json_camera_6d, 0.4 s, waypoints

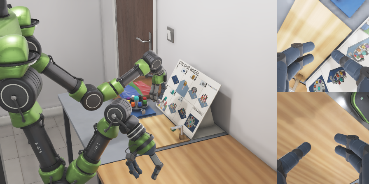R 24 270 1272, 11 90 42, -89 -10 44, 40, tips 0 -29 145, 12 27 146, -12 28 147. L 103 31 1977, -2 92 39, 58 -31 75, 29, tips 0 23 146, 12 -22 147, -12 -22 147. Base. Camera 972, -2 -92 -40
{"right": {"position": [0.024, 0.270, 1.272], "rotation": [-0.438, 0.425, -0.792, -0.892, -0.099, 0.440], "gripper": 0.040, "thumb": [0.000, -0.029, 0.145], "index": [0.012, 0.027, 0.146], "middle": [-0.012, 0.028, 0.147]}, "left": {"position": [0.103, 0.031, 1.977], "rotation": [-0.815, -0.241, 0.527, 0.579, -0.311, 0.753], "gripper": 0.029, "thumb": [0.000, 0.023, 0.146], "index": [0.012, -0.022, 0.147], "middle": [-0.012, -0.022, 0.147]}, "base": [0.000, 0.000, 0.000]}

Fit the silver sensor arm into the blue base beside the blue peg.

{"right": {"position": [0.024, 0.270, 1.272], "rotation": [-0.438, 0.426, -0.792, -0.892, -0.100, 0.440], "gripper": 0.039, "thumb": [0.000, -0.029, 0.145], "index": [0.012, 0.027, 0.146], "middle": [-0.012, 0.027, 0.147]}, "left": {"position": [0.144, 0.068, 1.897], "rotation": [-0.990, -0.041, 0.135, 0.140, -0.402, 0.905], "gripper": 0.027, "thumb": [0.000, 0.023, 0.146], "index": [0.012, -0.021, 0.147], "middle": [-0.012, -0.022, 0.147]}, "base": [0.000, 0.000, -0.001]}
